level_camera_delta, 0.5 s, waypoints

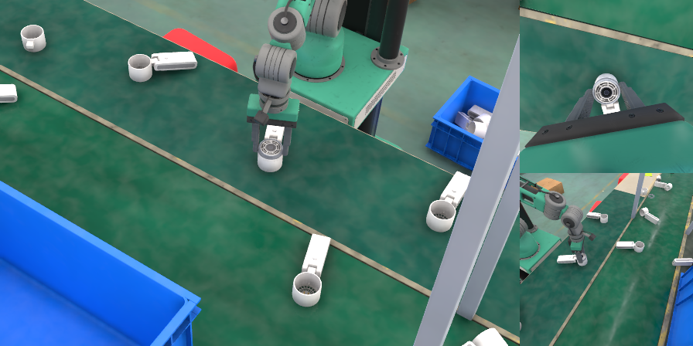R 75 1494 1347, 0 100 0, -99 0 13, 58. Camera 1556, 3 76 65, 100 -3 0

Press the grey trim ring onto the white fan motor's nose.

R500502500500500500526
